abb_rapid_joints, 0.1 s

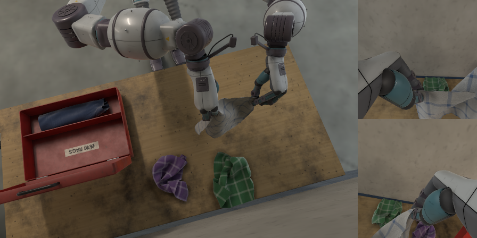R joints 150 24 -87 77 70 -85 76, 926 -28 1209, 17 15 -97, 93 -35 11, 0, tips 22 51 154, 29 66 156, 7 58 153. L joints 113 39 -44 94 58 -81 66, 909 154 1111, 18 -50 -85, -97 -25 -7, 0, tips 21 -47 153, 30 -63 155, 5 -58 153. Torso joints 279. Base. Camera 1165 -187 2020, -29 6 -96, 30 95 -4
T_ROB_R: MoveAbsJ [149.7,23.6,-86.5,76.5,69.5,-84.9,75.9], vmax, fine, tool0;
T_ROB_R: g_MoveTo 0.0;
T_ROB_R: Set_thumb [22.5,50.6,153.7];
T_ROB_R: Set_index [28.8,65.6,155.5];
T_ROB_R: Set_middle [6.8,57.9,153.4];
T_ROB_L: MoveAbsJ [112.7,38.6,-44.5,93.6,57.8,-80.9,65.6], vmax, fine, tool0;
T_ROB_L: g_MoveTo 0.0;
T_ROB_L: Set_thumb [21.4,-47.4,153.3];
T_ROB_L: Set_index [30.1,-63.2,155.1];
T_ROB_L: Set_middle [5.4,-58.2,153.1];
Set_torso [279.1];
Set_base [0.0,0.0,0.0];

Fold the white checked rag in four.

T_ROB_R: MoveAbsJ [148.3,24.7,-85.9,76.7,70.1,-82.7,72.3], vmax, fine, tool0;
T_ROB_R: Set_thumb [25.2,84.1,138.6];
T_ROB_R: Set_index [28.9,41.4,144.6];
T_ROB_R: Set_middle [6.6,50.4,148.4];
T_ROB_L: MoveAbsJ [118.0,37.2,-46.8,88.3,58.6,-84.7,56.4], vmax, fine, tool0;
T_ROB_L: Set_thumb [25.6,-79.5,138.9];
T_ROB_L: Set_index [28.2,-39.1,144.1];
T_ROB_L: Set_middle [6.6,-51.0,149.0];
